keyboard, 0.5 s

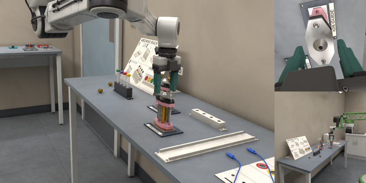R 114 285 1050, 0 100 0, -88 0 -47, 60. Base. Camera 1277, 1 27 96, 100 -3 0

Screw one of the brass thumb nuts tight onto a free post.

> a38 r2 w92 q16 x19
